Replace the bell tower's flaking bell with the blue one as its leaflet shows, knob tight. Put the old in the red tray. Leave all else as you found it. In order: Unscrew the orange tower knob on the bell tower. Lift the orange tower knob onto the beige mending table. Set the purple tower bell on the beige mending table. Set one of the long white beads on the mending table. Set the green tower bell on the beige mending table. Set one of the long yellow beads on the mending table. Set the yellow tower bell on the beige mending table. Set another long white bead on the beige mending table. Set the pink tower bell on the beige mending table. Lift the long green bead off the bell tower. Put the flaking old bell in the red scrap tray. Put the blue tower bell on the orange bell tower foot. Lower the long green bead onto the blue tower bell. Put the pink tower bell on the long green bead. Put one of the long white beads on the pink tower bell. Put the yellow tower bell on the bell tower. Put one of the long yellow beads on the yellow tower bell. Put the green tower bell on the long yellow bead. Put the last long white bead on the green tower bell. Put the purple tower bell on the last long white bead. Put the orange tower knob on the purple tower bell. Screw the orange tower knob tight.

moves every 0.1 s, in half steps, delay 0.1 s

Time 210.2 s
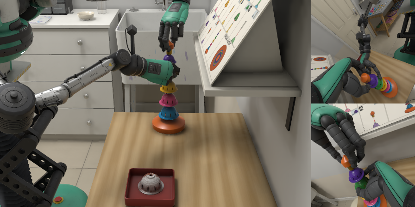C528 R506611524525554580595499470022t516521624i516571625m507545562r490543556l478542551e413596430 L507590525500600500542500591037t515479624i524427626m506428625r490460566l479461559e445551574

L500500500499476502500
Rt499519496i502479494 L501498498497476500500
L501500498498476499500
L502500501500476500500
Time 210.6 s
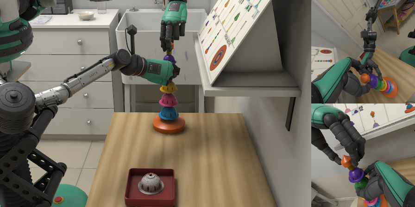C528 R506611524525554580595499470023t516521624i516571625m507545562r490543556l478542551e413596430 L507590525500600500525500597037t515479624i524427626m506428625r490460566l478462559e446554587

L502500501499474502500
L502500501497450500500
L502502501500416500500
L502500501500400500500
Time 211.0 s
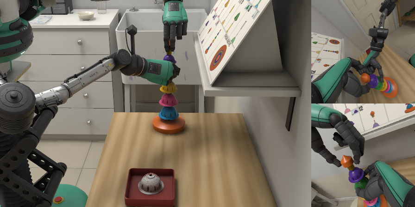C528 R506611524525554580595499470023t516520624i516570625m507545562r490543556l478542551e413596430 L507590525500600501492499600037t515479624i524427626m506428625r490460566l478462559e445555597

L500500500498400499500
L500500497498404499500e484460534
L500500497498404499500
L501500498498402499500
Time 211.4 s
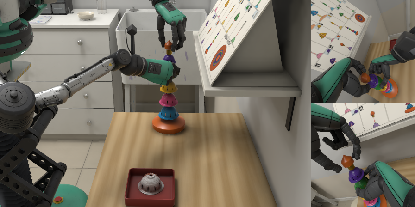C528 R506611524525554580595499470023t516520624i516570625m507545562r490543556l478542551e413596430 L507590525500600501427499568037t515479624i524427626m506428625r490460566l478462559e441550610

L501500498498396499500
L503500500500392500500e514466435
Rt498521495 L501500498500390500500
L501498498500388500500e515484404
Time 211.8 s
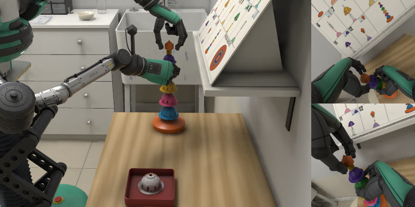C528 R506611524525554580595499470023t516520624i516570625m507545562r490543556l478542551e413596430 L507590525500600499400500496037t515479624i524427626m506428625r490460566l478462559e442543603

L501500498502388501500e508484390
L501498498502390501500t500497500i500504500m500503500
L500498497502396501500t500495500i500506500m500504500
L497500497502404501500i500506500m500504500
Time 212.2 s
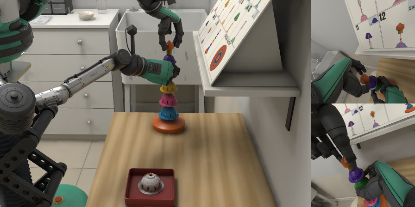C528 R506611524525554580595499470023t516520624i516570625m507545562r490543556l478542551e413596430 L508590525501600499435500424034t515478624i524429626m506429625r490460566l478462559e444540581

L496500499502428501500t499496500i500506500m500504500e484516406
L496502499500458503500t499496500i500506500m500504500
L499502502499480502500t500496500i500501499m500499500
Lt500499500i500503499m500501500
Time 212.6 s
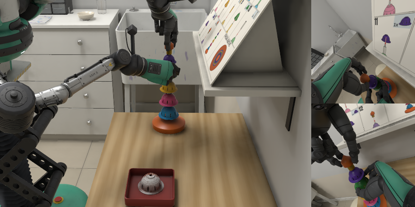C528 R506611524525554580595499470023t516520624i516571625m507545562r490543556l478542551e413596430 L507590525500600500476500403025t515474625i524435626m506433625r490460566l478462559e442544562

Lt501488497i499508498m500506498r500499498l500499499
Lt502478493i498513496m499511496r500500497l501499498
L501502498502526501500t503472490i497516495m499513495l501499497
L501502498503560500500r500500497
L500504503500582500500i497516495m500513495r500500497l501500498
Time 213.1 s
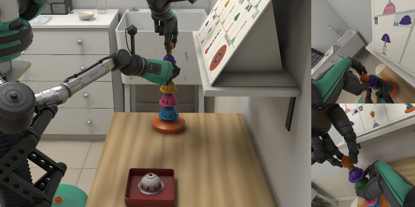C528 R506611524525554580595499470023t516520624i516571625m507545562r490543556l478542551e413596430 L507590525500600500470500405021t515472624i524436625m506434625r490460564l479461557e442544563

L502504504499596502500r500500497l500500498e507476614
Rt497520495 L502504504500606500500r500500497l500500498
L502506504502610501500
L503506503502610501500t502472490r500499497l500499498e487508603
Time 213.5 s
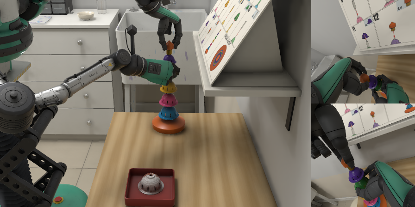C528 R506611524525554580595499470023t516520624i516571625m507545562r490543556l478542551e413596430 L507590525500600500415500447021t515472624i524437626m506435625r490460560l479460554e444539587

L503506503502610501500
L503506503500608500500
L503506503499604502500r500499498l500499498e488530556
L505506504499600502500
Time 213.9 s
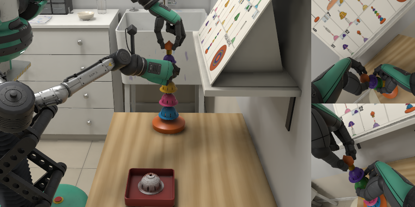C528 R506611524525554580595499470023t516520624i515571625m507545562r490543556l478542551e413596430 L507590525500600501404500527021t515472624i524437626m506435625r490459558l478459552e441543606

L505506504500596500500
L506504502500596500500r499498499
L506504502499598502500
L506504502499602502500
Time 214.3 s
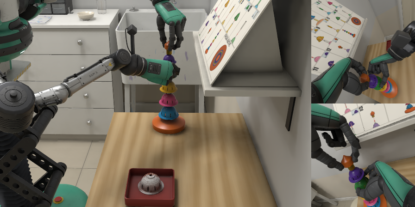C528 R506611524525554580595499470023t516520624i515571625m507545562r490543556l478542551e413596430 L507590525500600501447499585021t515472624i524437626m506435625r490458556l478459551e441550609

L504504501500596500500
L506504500500578500500
L506504500502564501500
L506504500502558501500t500473490i498515495m500510496
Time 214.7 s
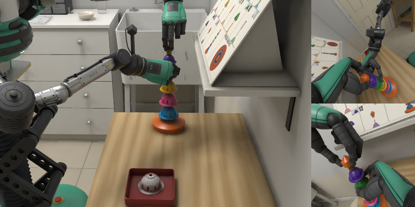C528 R506611524525554580595499470023t516520624i515571625m507545562r490543556l478542551e413596430 L507590525501600500513500599021t516472624i524436626m506435625r489457556l478459551e445555594

L506502500500548500500t500487496i499507498m500505498
L504502498500532500500t500501500i499500500m500501500
L500502500502520501500i499499500m500499500e483478403
Lt499502500i499499500m500498500e487484433
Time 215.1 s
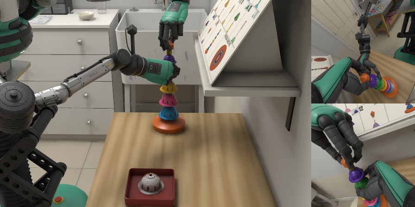C528 R506611524525554580595499470022t516521624i515571625m507545562r490543556l478542551e413596430 L507590525501600499546500589023t517473624i524435626m506435625r489457556l478459551e445551574

L498502499502502501500t499502500i500499500m500498500
Lt499503500i500497500m500497500
Lt499505500i500492499m500494500r500501502l500501501
L500502500t499504500i500494499m500496500r500502506l501502505
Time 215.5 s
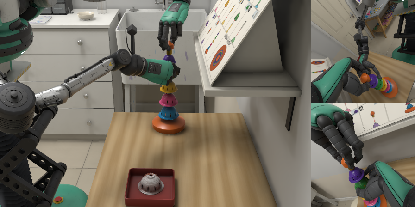C528 R506611524525554580595499470023t516520624i515571625m507545562r490543556l478542551e413596430 L507590525500600500550500587028t517476625i524433626m506432625r489457556l478459551e444549565

Lt499502500r500501504l500501504
Lr501503504l500500505
Li500501500r500501505l501501504
L503500500500496500500r500501505l501501504e509510521
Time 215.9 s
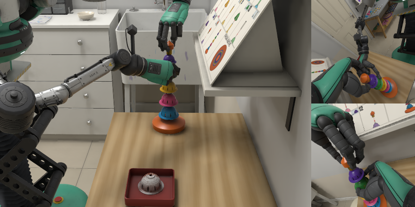C528 R506611524525554580595499470023t516520624i515571625m507545562r490543556l478542551e413596430 L507591525500600500550500587037t516479625i524427625m506428625r490459561l478460555e443549565

L506500500500486500500e516526570
L503500503500478500500
L497502503499476502500
L500500500497474500500
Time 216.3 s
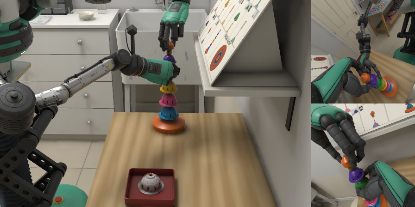C528 R506611524525554580595499470023t516520624i515571625m507545562r490543556l478542551e413596430 L507591525500600501542499591036t515479625i524428625m506428625r490460565l479461559e446553577

L501500498498474499500
L500502500500474500500
L502500501499476502500
L502500501499476502500
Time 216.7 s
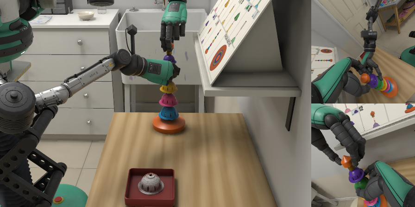C528 R506611524525554580595499470023t516520624i515571625m507545562r490543556l478542551e413596430 L507590525501600501523499597036t515479625i524428625m506428625r490460566l479461559e446557588

L502500501500452500500
L502500501500418500500
L500500500497400500500
L500502500497396500500
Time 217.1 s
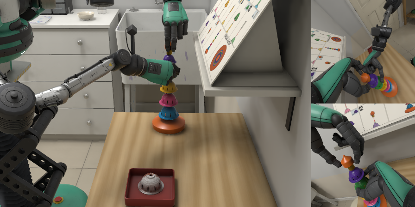C528 R506611524525554580595500470023t516520624i515571625m507545562r490543556l478542551e413596430 L508590525500600501484499599036t515479625i524428625m506428625r490460566l479461559e444560600

L501500498498398499500e487472539
L500500497498400499500
L500500497497398500500e502464491
L501500498499394502500
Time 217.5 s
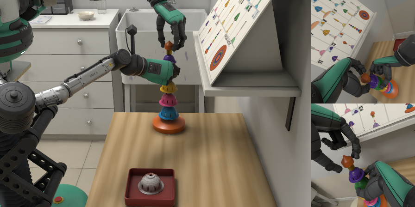C528 R506611524525554580595499470023t516520624i515571625m507545562r490543556l478542551e413596430 L507591525500600500420500560036t515479625i524428625m506428625r490460566l479461559e442556609

L503500500500390500500
L501500498500390500500
L501498498502390501500e516482402
L501500498502388501500
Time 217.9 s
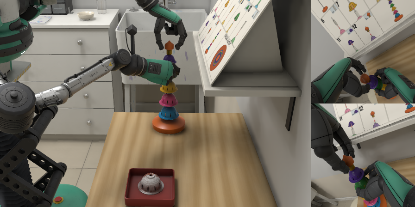C528 R506611524525554580595499470023t516520624i515571625m507545562r490543556l478542551e413596430 L508591525500600499401500484036t515479625i524428625m506428625r490460566l479461559e445551598

L498500499502390501500t500496500i500503500m500504500e502486385
L497502497502398501500t500494500i500504500m500505500e491474386
L498498499502406501500i500504500e482478384
L498496499500430503500t499495500i500504500m500505500
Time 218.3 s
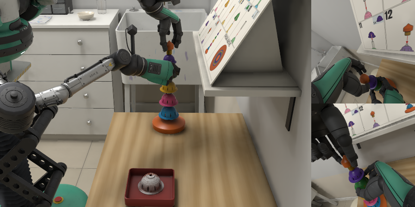C528 R506611524525554580595499470023t516520624i515571625m507545562r490543556l478542551e413596430 L508591525501600499444500417031t516476625i524430625m506431625r490460566l479461559e445547575

L498500499500460503500t499500500i500504500m500505500
L498502499500482500500t500501500i500504500m501500500
Li500505500m500499499
L498502499t501490498i499503499m500505498
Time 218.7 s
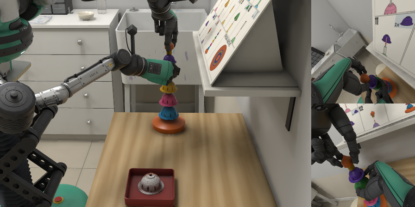C528 R506611524525554580595499470023t516520624i515571625m507545562r490543556l478542551e413596430 L508590525500600500477500403026t515475625i524434625m506433626r490460566l479461559e442547561

L500502500502502501500t502480495i499507498m499511497r500499498l500500498
L501502498502528501500t503472491i498512496m499515495r500500497l501500497
L500502500500564500500t503472489i498513495r500500497
Rt496520495 L502504504500584500500t502475491i498513496r500500497l501499497e517486608
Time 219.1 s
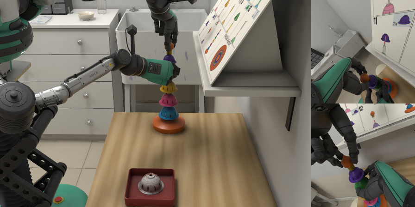C528 R506611524525554580595499470023t516520624i515571625m507545562r490543556l478542551e413596430 L507590525500600500469500405022t516471624i524435625m506434625r490460564l479461558e443547564

L503504503500596500500t502474490i498513495m500514494r500500497
L503506503500606503500t501473490i498513496l500500498
L503506503500610503500r500499497l500500498
L503506503500610500500i498512496l500499498
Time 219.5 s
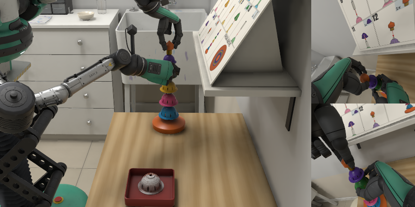C528 R506611524525554580595499470022t515521624i515571625m507545562r490543556l478542551e413596430 L507590525500600500414500449021t516471624i524436625m506435625r490460560l479460555e445545587

L503506503500610500500e484520589
L504506501500610500500t500473490r500499498l500499498
L504506501500606500500
L504506501500602500500
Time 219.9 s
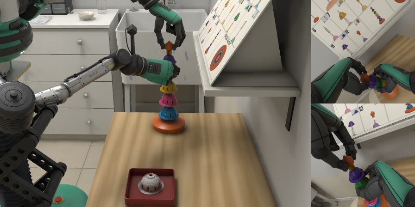C528 R506611524525554580595499470022t515521624i515571625m507545562r490543556l478542551e413596430 L507590525500600500404500529021t516471624i524436625m506435625r490459558l478459552e442549606

L506506502499600502500r500499499l500499499
L506504502499600502500
L504504501500602500500e517520456
L506504500500604500500
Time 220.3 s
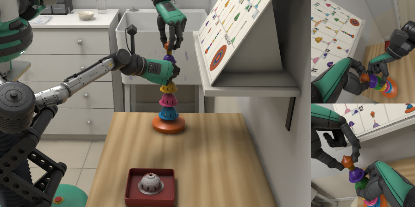C528 R506611524525554580595499470022t515521624i515571625m507545562r490543556l478542551e413596430 L507591525500600501451499587021t516471624i524436625m506435625r490458556l478458551e442556608

L506504500499592502500
L506504500499572502500
L504504498502562501500e508474409
L504504498502558501500t498478492i499510497m500511496
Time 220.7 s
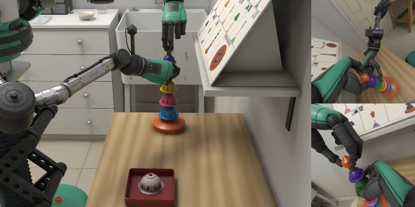C528 R506611524525554580595499470022t515521624i515571625m507545562r490543556l478542551e413596430 L507591525500600500516500599021t517471624i524436625m506435625r490458556l478458551e446557592

L504502498500544500500t499491498i499504499m500504499
L501502498500528500500t500501500i499500500m500499500
L500502500502516501500t500501500i499499500e483478413
Lt499502500i500499500m500498500
